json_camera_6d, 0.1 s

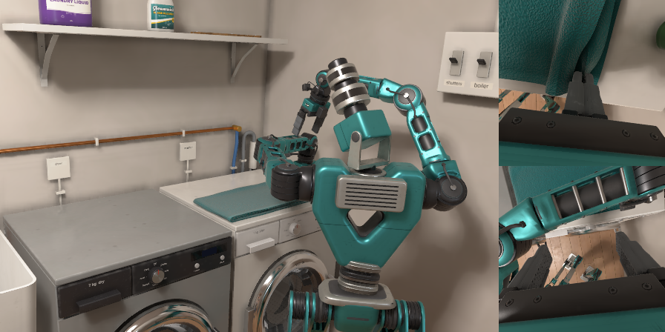R 207 -131 1674, -28 81 51, 76 -13 63, 94. L 218 96 1914, -9 94 32, 76 -14 63, 4. Camera 627, 4 -97 -26
{"right": {"position": [0.207, -0.131, 1.674], "rotation": [-0.579, -0.570, 0.583, 0.765, -0.132, 0.631], "gripper": 0.094}, "left": {"position": [0.218, 0.096, 1.914], "rotation": [-0.639, -0.301, 0.707, 0.763, -0.140, 0.631], "gripper": 0.004}}

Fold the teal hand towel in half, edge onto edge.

{"right": {"position": [0.207, -0.131, 1.674], "rotation": [-0.579, -0.570, 0.583, 0.765, -0.132, 0.631], "gripper": 0.094}, "left": {"position": [0.216, 0.083, 1.910], "rotation": [-0.641, -0.299, 0.707, 0.762, -0.138, 0.632], "gripper": 0.002}}
